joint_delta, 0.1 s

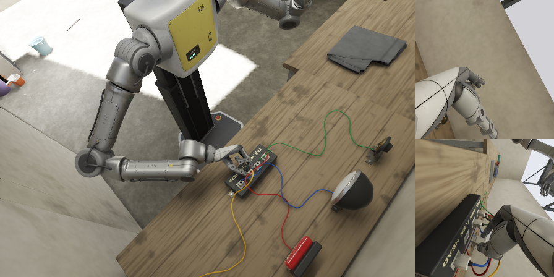R joints 0 63 -22 121 -128 17 116, 520 -251 940, 87 -6 -50, 11 99 7, 6, tips 16 33 134, 17 62 135, 7 49 67, -11 47 60. L joints 26 41 18 135 -140 66 -60, 578 233 1347, 63 -76 16, -78 -62 12, 104, tips 9 10 133, 25 -112 135, 6 -113 135, -11 -113 131. Torso joints 785. Camera 697 -497 1728, -43 29 -86, 77 62 -17

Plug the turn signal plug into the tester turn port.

R490488504497489494496494t505540481i508462478m500500500r500500500
